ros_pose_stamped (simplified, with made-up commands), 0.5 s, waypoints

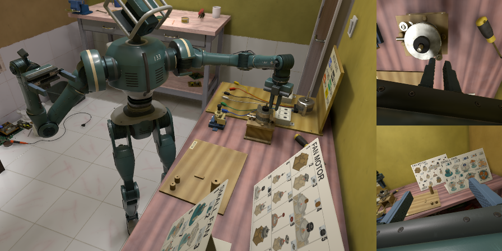R 282 -352 380, 85 53 -7, 53 -85 -2, 110. L 455 483 191, 1 0 -100, 87 48 1, 17. Base. Camera 1212 -329 804, -73 37 -57, 44 90 3
right_pose: {position: {x: 0.2821, y: -0.3518, z: 0.3801}, orientation: {x: -0.705, y: -0.195, z: -0.654, w: 0.194}}
right_gripper: {position: 0.1100}
left_pose: {position: {x: 0.4547, y: 0.4833, z: 0.1915}, orientation: {x: 0.507, y: 0.862, z: 0.001, w: 0.007}}
left_gripper: {position: 0.0169}
base: {forward: 0.0000, left: 0.0000, turn_left: 0.000}

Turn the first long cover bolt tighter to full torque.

right_pose: {position: {x: 0.2822, y: -0.3519, z: 0.3801}, orientation: {x: -0.705, y: -0.195, z: -0.654, w: 0.194}}
left_pose: {position: {x: 0.4555, y: 0.4832, z: 0.1687}, orientation: {x: 0.235, y: 0.972, z: 0.000, w: 0.004}}
